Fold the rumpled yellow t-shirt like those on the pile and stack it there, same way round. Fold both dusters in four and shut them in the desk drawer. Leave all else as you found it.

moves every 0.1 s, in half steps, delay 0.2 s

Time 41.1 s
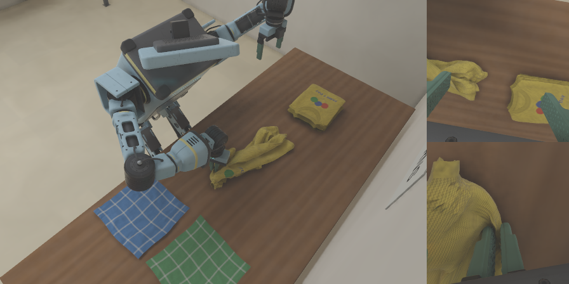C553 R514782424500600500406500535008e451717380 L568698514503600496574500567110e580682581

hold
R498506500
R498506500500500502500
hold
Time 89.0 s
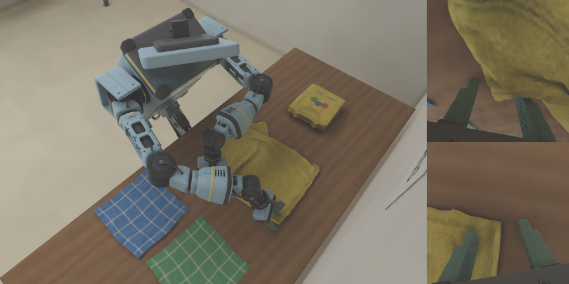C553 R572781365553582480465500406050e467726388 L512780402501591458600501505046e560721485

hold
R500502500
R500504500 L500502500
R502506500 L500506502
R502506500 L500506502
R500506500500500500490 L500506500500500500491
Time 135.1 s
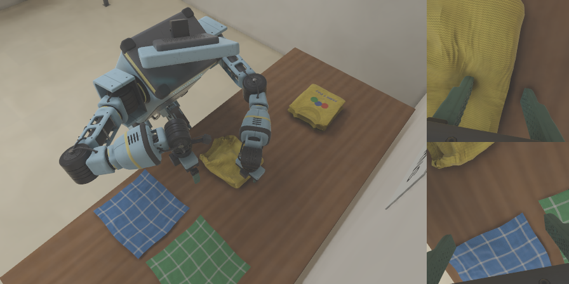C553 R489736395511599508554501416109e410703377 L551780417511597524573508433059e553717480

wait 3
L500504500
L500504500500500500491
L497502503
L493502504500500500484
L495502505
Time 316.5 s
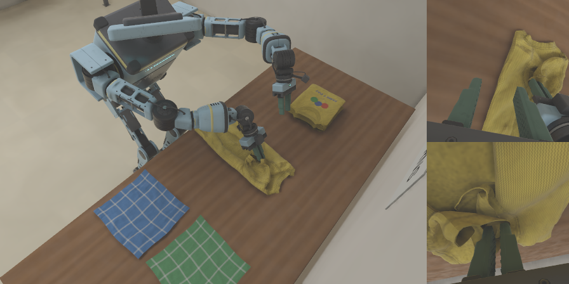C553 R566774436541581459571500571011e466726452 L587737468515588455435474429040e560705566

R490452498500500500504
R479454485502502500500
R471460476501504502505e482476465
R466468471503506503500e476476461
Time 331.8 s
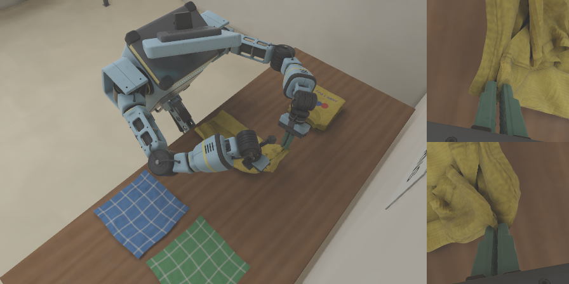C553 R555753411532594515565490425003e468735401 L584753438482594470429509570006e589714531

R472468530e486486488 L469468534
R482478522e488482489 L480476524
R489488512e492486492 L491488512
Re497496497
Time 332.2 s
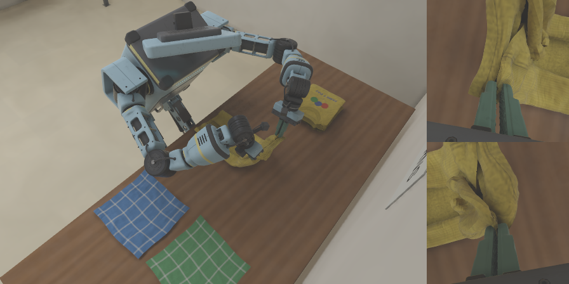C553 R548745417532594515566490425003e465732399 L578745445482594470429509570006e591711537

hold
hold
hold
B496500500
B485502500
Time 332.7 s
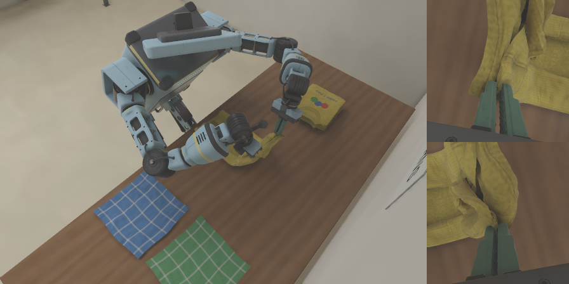C553 R548745418531594516566491425003e465732398 L578745446482594470429509570006e591711537

B471503500
B458505500
B448506500
B442506499
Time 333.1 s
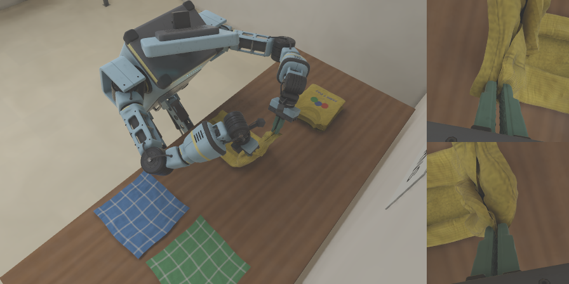C553 R541745426531594516566491425003e457732407 L570745454482594470429508570006e584711546

B441506499
B443506500
B450506500
B460505500
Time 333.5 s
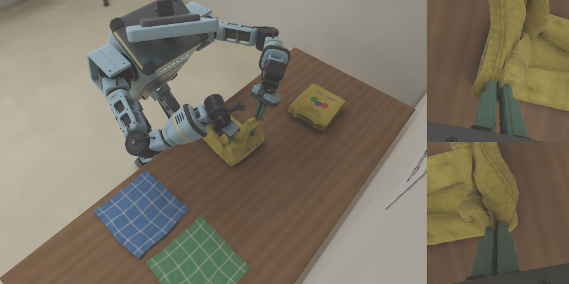C553 R525745443532594516565490425003e440732426 L555745471482594470429509570006e567711565

B472503500
B486501500
hold
hold
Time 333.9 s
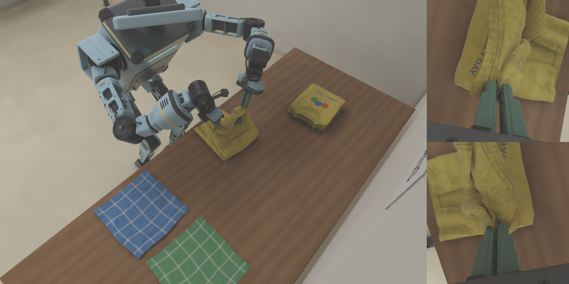C553 R514745456532594515565490425003e431732436 L544745484482594470429509570006e558711575

hold
hold
hold
hold
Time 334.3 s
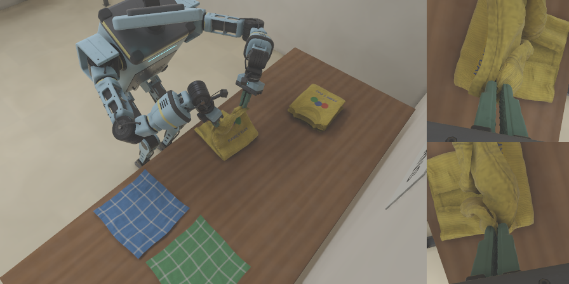C553 R515745455531594516566491425003e432732436 L545745483482594470429509570006e558711575

hold
hold
hold
hold
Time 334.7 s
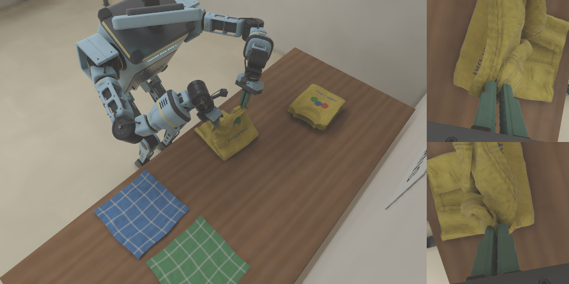C553 R515745455532594516566491425003e431732436 L544745483482594470429509570006e558711575

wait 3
R495506505497500497500 L496506507497498497500
R489512512493502494500 L490512514496496493500
R481520520489502493500 L484520525493492488500
R474526522485502492500 L476526529489490485500
R473528526484502490500 L475530533489490485500
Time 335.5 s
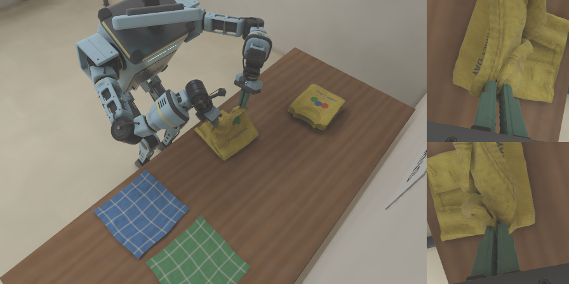C553 R513747457534593512565486425003e428735435 L543747485486593467428513568006e560712579

R475530525484504490500 L478528532489490485500
R478536521486504490500 L481532528489492485500
R483538519486504490500 L481540526491494486500
R484540517486506490500 L482542524491494486500
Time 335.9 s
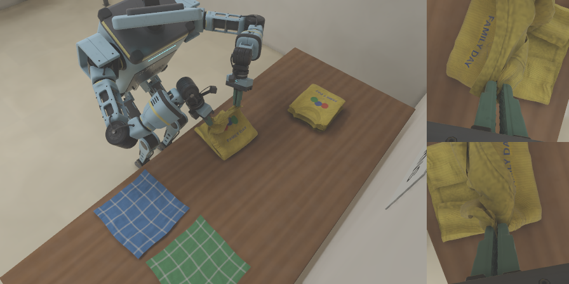C553 R507753463541591500562472426003e422740434 L538753492500591458426528561006e562715588

R484540517486506490500 L482540522491494486500
R484542517488504491500 L485542521493496488500
R486544515489504493500 L485544519494498490500
R488546514491504494500 L487546518494498492500e499520512
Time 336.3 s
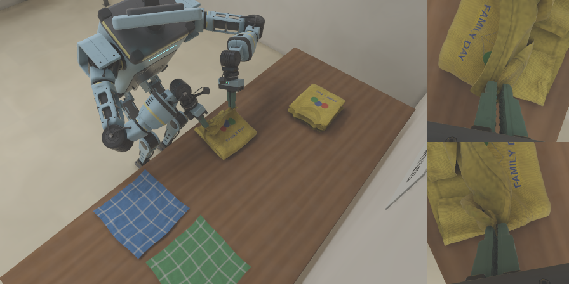C553 R504762467548587489556460428003e417746435 L534762497512587452427540556006e562720593

R491546512493502494500 L490546516494496492500
R492538508495502495500 L491538512
R494528507 L492528508497498497500
R497514503
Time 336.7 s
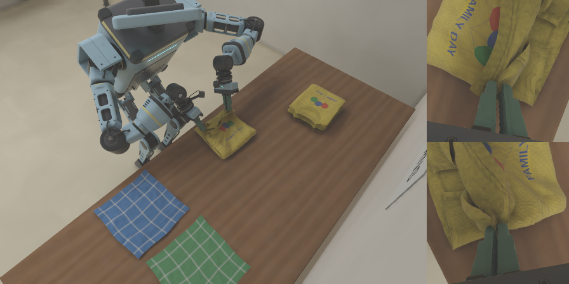C553 R501772470551584483553453429003e414752436 L531772501518584449429547552006e562725595

L500504502
hold
R500500500498500500500
hold
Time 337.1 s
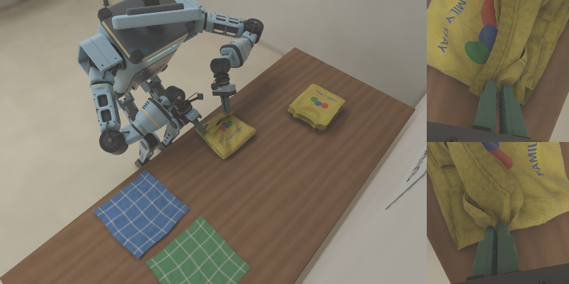C553 R501775470552584482552453429003e413753437 L531775502519583448429548551006e562726595

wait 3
R500500498
R501500496
hold
hold
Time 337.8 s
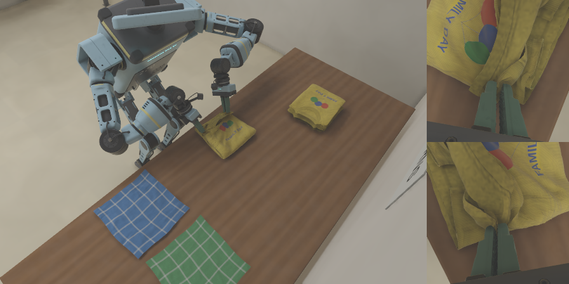C553 R501775470552583482552452429003e413753437 L531775502519583448429548551006e562726595

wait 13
R495502503500500500515 L497502505500500500512
R492502508500500500508 L492502508500500500504
R492492508 L492492508
R495480505502500500507 L495480505502500500500
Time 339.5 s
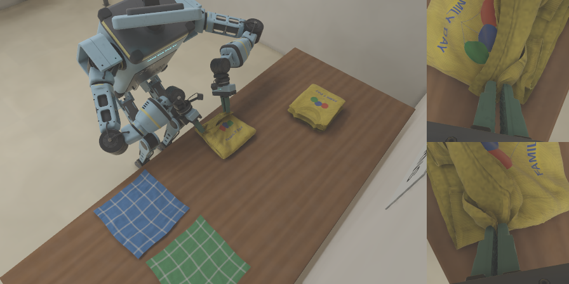C553 R500775471552583482552452429011e413753437 L530775503519583448429548551018e562726596

R500472500507498506500 L499470498506504508508
R507468496514496510500 L504468491511506515500
R517468488521492515500 L514468483514508520500
R525468481524490518495 L519470474517510525492
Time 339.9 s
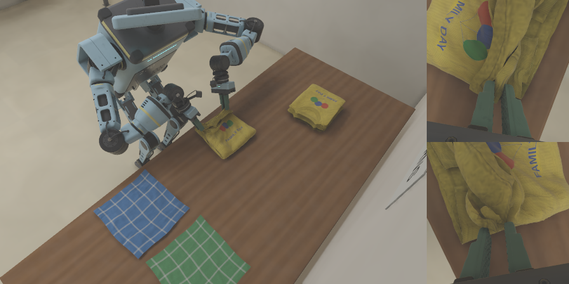C553 R499770471550585485554456428018e415750436 L529770503514585450428544554018e562722595

R534472477526490519500 L523470466519510525495
R539476476526490519496 L525476463519510525495
R539478475524488518500 L526478461519510525500
R539478476522490518500 L524478463519510523500
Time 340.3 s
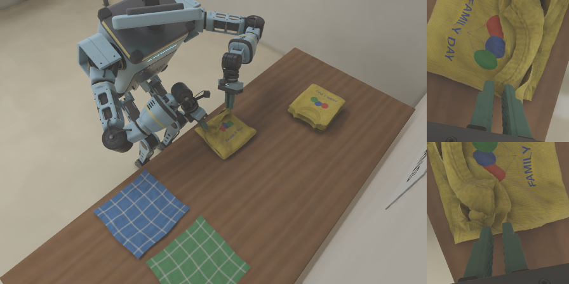C553 R506764467538592505564478426009e422745436 L533764497495592462426523563013e562719589

R531482481517492514500 L518482469514508518500
R522486485512494509500 L513486479509506514500
R510492492507498506500 L509492490504504507500
R502498499501500502503 L503498497502500500503
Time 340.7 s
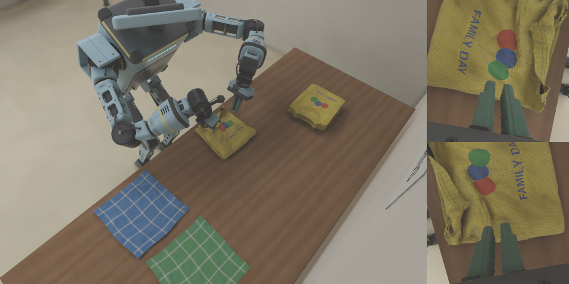C553 R513759462526594522571498429009e431739438 L538759489478594474428503570009e560717579

R500500500500500500503 L500500500500500500503
R500500500500500500503 L500502502500500500497
R500502500500500500496 Le501492502
L500500500
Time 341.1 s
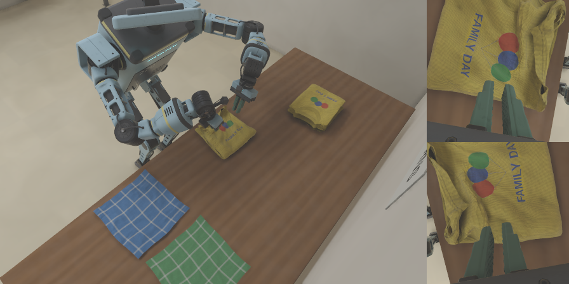C553 R514759462524594525571500430012e432739438 L539759489475594476429500571006e559717578

R500500500
hold
hold
hold
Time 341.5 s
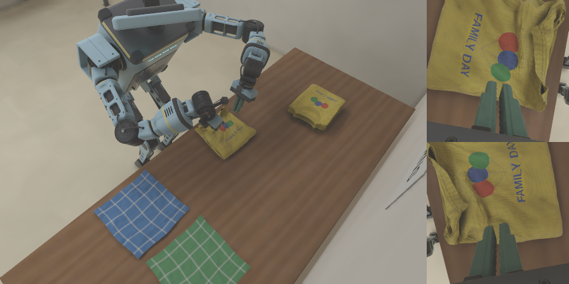C553 R514759462524594525571500430006e432739438 L539759489476594476429500570006e559716578

R500500500
R495498503499502498506 L499500506499500498506
R486498509495502497500 L494498517497498495500
R476496515491504494514e474500488 L487496530494496492514
R466494523490506491500 L482494541492494490500
R458496527488506491510 L478494546491494487510
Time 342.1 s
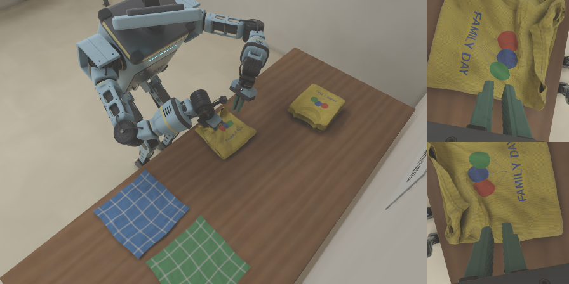C553 R511758464527594521570496429024e429740437 L537759492479594473428504569024e561716583

R458502529488504491500 L474500547491496487500
R459510531488504491508 L469510542491496487508
R461518532488506491500 L466518537491494487500
R466520529490504491504 L468520531492494490504
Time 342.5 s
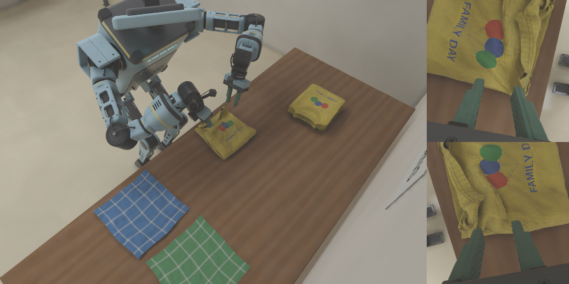C553 R503758469534593512567485427041e421742434 L533758501489593466427515566040e562715593

R474516522491504494500 L473516524496496493500
R483510512 L484510515497498495500
R493504504498500500500
hold
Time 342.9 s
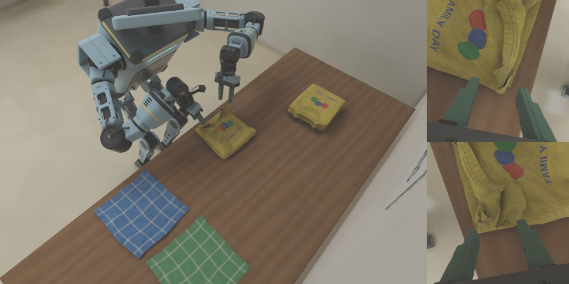C553 R496762475540592503563476426046e417745434 L526762507497592461426524562046e563717597

hold
hold
R502508500500500502504 L500508498
R502518500501500504513 L500518498502500499500
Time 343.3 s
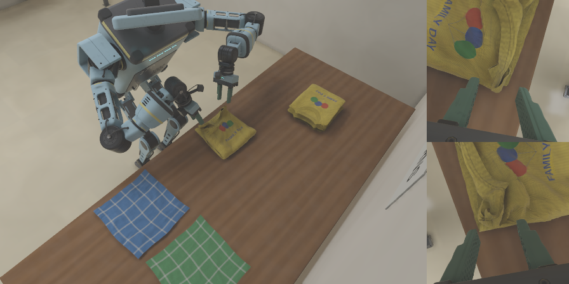C553 R496762475540592503563475426046e417745434 L526762507497592461426524562046e563717597

R500530500501498506500 L501528496503500497500
R500536500501498506500 L501534494503500495500
R500538500 L499536496
R502540500500500502500 L499538498
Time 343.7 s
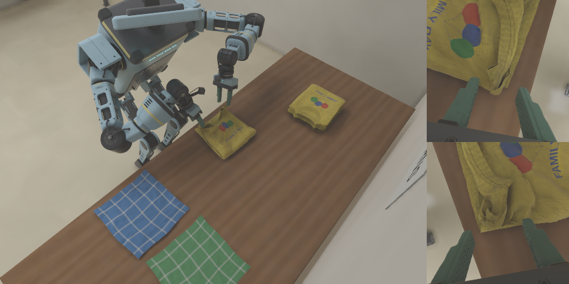C553 R496768475536593504565478427059e417747435 L526768507499593462426525563046e562719595

R502540500 L498536500e497512495
R501536502 L498536500
R500530500 L500528498
R500522500 L500522500
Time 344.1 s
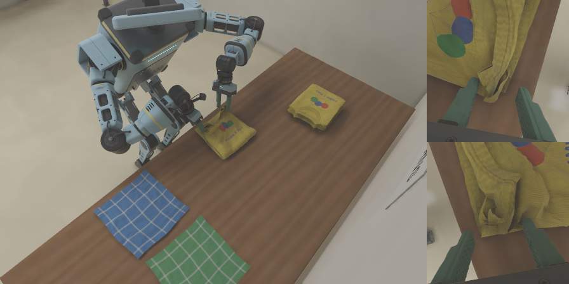C553 R496777475535594503565479427059e415751436 L526776506500593463426525563046e562723595

R500512500
hold
hold
L500500500
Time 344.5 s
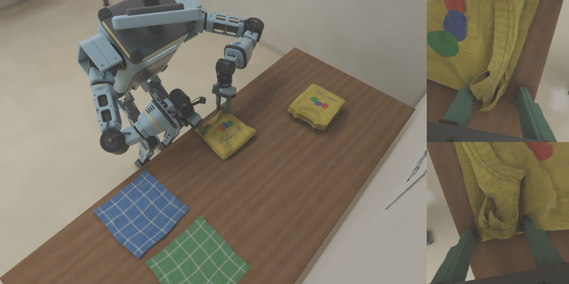C553 R496780475535594503565478427059e414753437 L526779506500593463426525563046e562724595

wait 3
R502500500497500503500 L500500498505500497500
R502502500494500509500 L501502496508500494500
R503504503488500514500 L501504494513502489500
R503502503486500515500 L499504494515502487500
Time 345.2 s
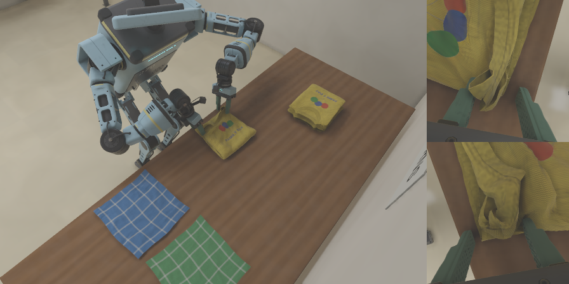C553 R497780475532595501565479427059e416752437 L526779506502594465427525563046e562724592

R504502501488500514500 L501502494513500489500
R502502500491500510500 L501502496510500492500
L500500498507500496500
hold
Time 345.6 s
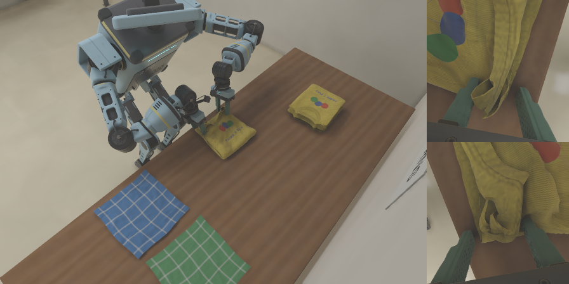C553 R497780476523597494567479429059e424750439 L526779505509596474429525566046e561722584

R500500500
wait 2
R500502500 L500502500
R500504500 L500506500
R500506500 L500506500
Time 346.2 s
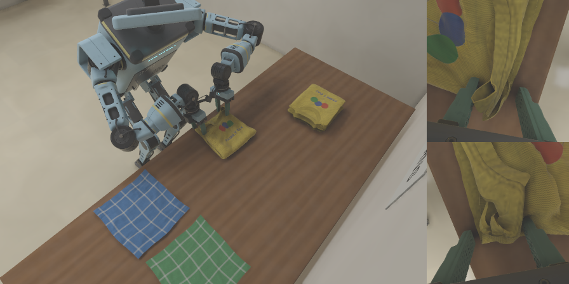C553 R497780476522597492568479429059e424750439 L526779504510597476430524567046e560722583

R500506500 L498506500
R500506500 L498506500
R502508500500500500493 L500508500500500500495
R502508499 L500508498
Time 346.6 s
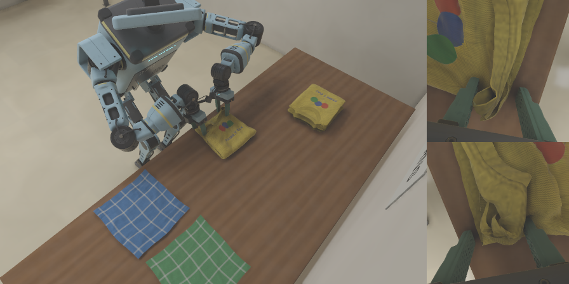C553 R497781476522597492568479429059e424750439 L526780504510597476430524567046e560722583

R505506495500500500490 L505506495500500500493
R508506492 L506506491
R508506492500500500490 L506506493498500500490
R510506492500500500490 L508506494498500500490
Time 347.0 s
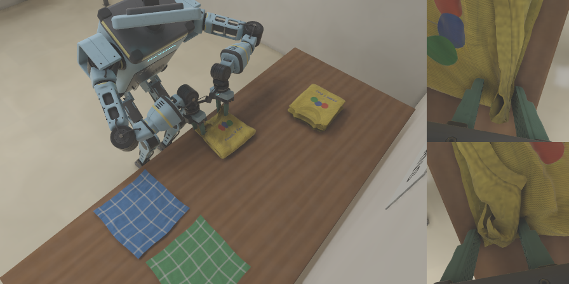C553 R498782476522597493568480429046e424750439 L526781504510597477430523567035e560722583

R507504496500500500490 L508504494498500500496
R508506494499500498490 L508506494
R508506494499500498492 L505506495500500500492
R508506494500500500500 L508506494
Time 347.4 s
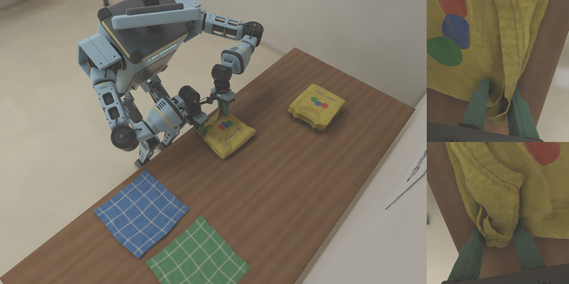C553 R499782474522597493568480429027e424750439 L527781503510597476430524567022e560723583

R505506495501500502490 L506504493500500500495
R505506495500500500490 L506506493
R505508495500500500493 L505506495500500500494
R505508495500500502493 L505506497500500500494
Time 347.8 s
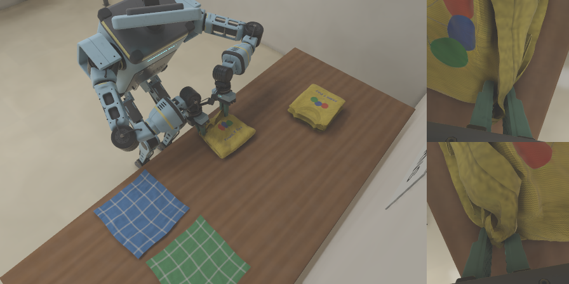C553 R501782473523597493568479429014e425750439 L528781502510597476430524567012e560723582

R503508495501500502495 L505508497
R504508493501500502495 L505508495
R506510493 L505508495
R505508495
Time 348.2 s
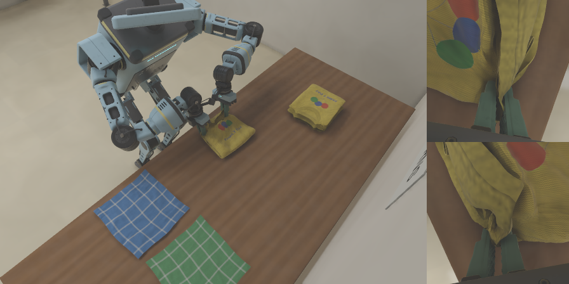C553 R501782473523597493568479429009e425750439 L529781501510596475430525567006e560723582

R503506497 L502506499
R501506496
hold
R500506498
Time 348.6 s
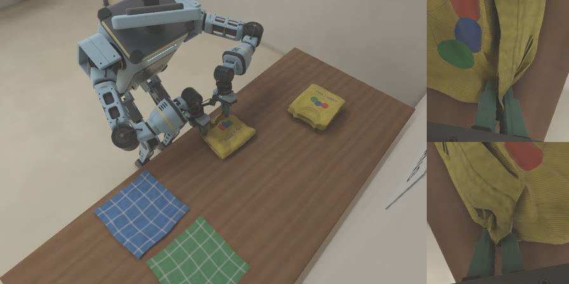C553 R502782472522597493568479429009e425749439 L529781501510596475430524567006e560723582

hold
hold
R500506498
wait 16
R501496496500500500500 L504496499500500502500
R503486495500500498500 L505486497
R506472493501500496500 L507472496497498503490
R506458493502500492500 L508460494495498505500
